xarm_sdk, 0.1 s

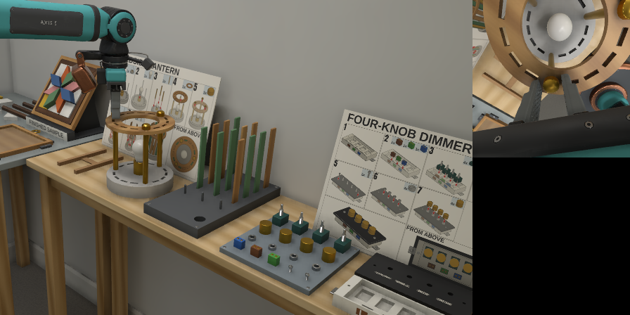R 639 -147 201, 0 0 -100, -72 -69 0, 30. Camera -409 -1043 619, 83 42 -36, 47 -88 7
arm.set_servo_cartesian([639.0, -146.8, 200.8, -179.9, 0.0, -46.0])
arm.set_gripper_position(230)

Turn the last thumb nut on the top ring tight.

arm.set_servo_cartesian([638.8, -146.9, 200.6, -180.1, 0.1, -44.7])
